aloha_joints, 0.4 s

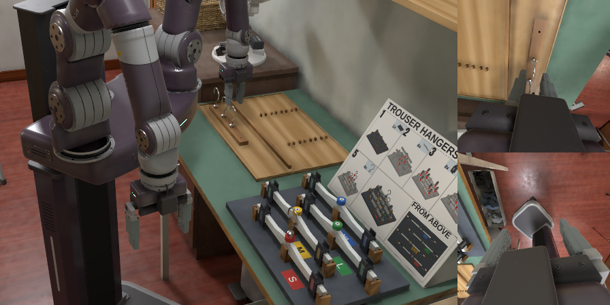R joints 20 10 16 131 0 23 11, 310 -278 212, 0 0 -100, -52 -85 0, 94. L joints 82 11 46 109 0 14 -121, 99 468 122, 0 0 -100, -63 -78 0, 28. Torso joints 763. Base. Camera 780 -980 931, -36 76 -53, 89 46 6
[1.431, 0.188, 0.805, 1.902, -0.008, 0.245, -2.107, 0.30, 0.345, 0.170, 0.285, 2.283, 0.004, 0.407, 0.200, 1.00, 0.763, 0.000, 0.000, 0.000]

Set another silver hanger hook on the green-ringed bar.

[1.434, 0.294, 0.861, 1.836, 0.015, 0.145, -2.123, 0.30, 0.345, 0.170, 0.285, 2.283, 0.004, 0.407, 0.201, 1.00, 0.763, 0.000, 0.000, 0.000]
